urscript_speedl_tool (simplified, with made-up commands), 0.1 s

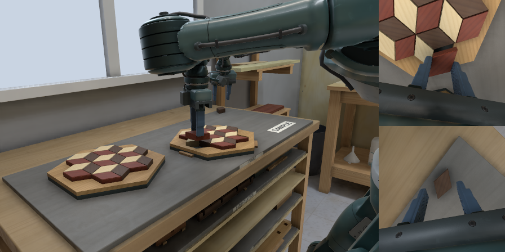R 141 232 1255, -3 97 24, 99 -1 17, 51. L 18 233 761, 0 100 0, 31 0 -95, 35. Base. Camera 314, -1 28 96, 100 2 0

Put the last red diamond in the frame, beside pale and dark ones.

right: speedl(in_tool([-0.013, -0.008, 0.076, 0.00, 0.00, 0.00]), a=5)
right: rq_move(137)
left: speedl(in_tool([0.004, 0.006, 0.046, 0.00, 0.00, 0.00]), a=5)
left: rq_move(254)
set_base([0.000, 0.000, 0.00])
